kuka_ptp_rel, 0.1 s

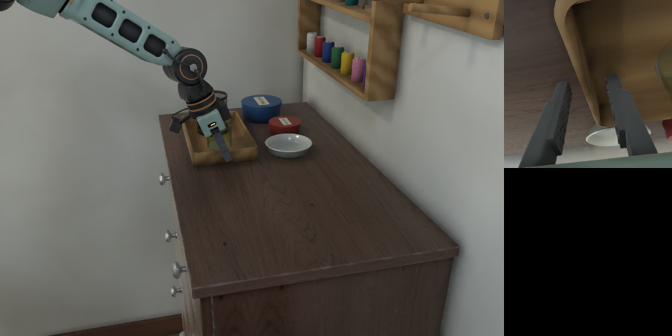R joints -23 73 -44 76 47 34 18, 742 -81 15, 24 -26 -93, 72 69 -1, 32. Torso joints 234. Camera -110 -684 487, 76 48 -43, 53 -85 -1

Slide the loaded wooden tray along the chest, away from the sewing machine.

PTP_REL {A1 -1.64, A2 -2.15, A3 -0.75, A4 2.45, A5 -0.34, A6 0.29, A7 -0.11}
